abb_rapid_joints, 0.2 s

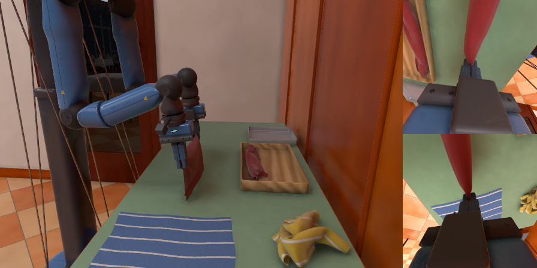R joints 7 -7 120 1 -105 -96, 406 -253 134, 13 0 -99, 99 -1 13, 5. L joints -35 3 109 -4 -105 -57, 409 9 134, 13 0 -99, -99 0 -13, 6. Torso joints 728. Base. Camera 568 -1043 468, -12 95 -29, 99 13 -1
T_ROB_R: MoveAbsJ [7.0,-7.2,119.7,0.8,-104.8,-96.4], vmax, fine, tool0;
T_ROB_R: g_MoveTo 5.3;
T_ROB_L: MoveAbsJ [-34.6,2.9,108.9,-4.5,-105.3,-57.0], vmax, fine, tool0;
T_ROB_L: g_MoveTo 5.9;
Set_torso [728.5];
Set_base [0.0,0.0,0.0];

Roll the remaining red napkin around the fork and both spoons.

T_ROB_R: MoveAbsJ [7.3,-9.7,122.4,0.7,-105.3,-96.7], vmax, fine, tool0;
T_ROB_R: g_MoveTo 3.7;
T_ROB_L: MoveAbsJ [-35.9,1.1,111.5,-4.5,-106.4,-55.7], vmax, fine, tool0;
T_ROB_L: g_MoveTo 3.4;
Set_base [0.0,-0.1,0.0];
